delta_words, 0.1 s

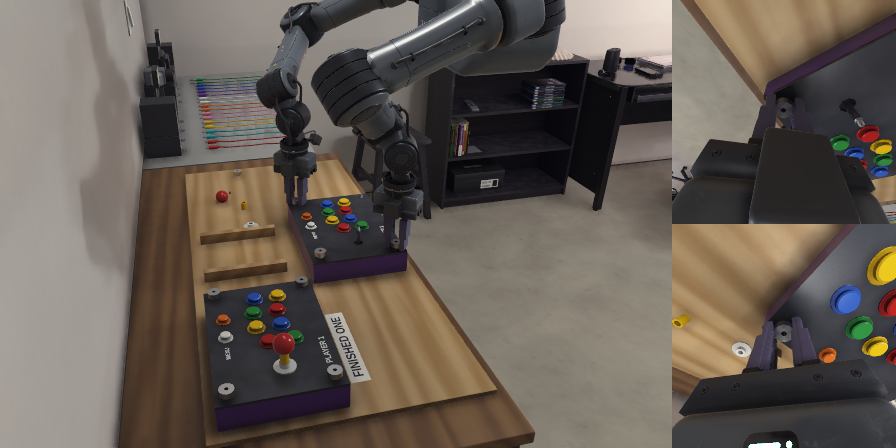R -102 641 1362, 0 100 0, 92 0 -39, 22. L 129 642 1142, 0 100 1, -90 0 43, 22. Base. Camera 720, 0 46 89, 100 0 0

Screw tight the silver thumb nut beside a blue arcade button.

R right 0 cw 28 close 8 L right 0 cw 28 tipleft 1 close 8 B500500500
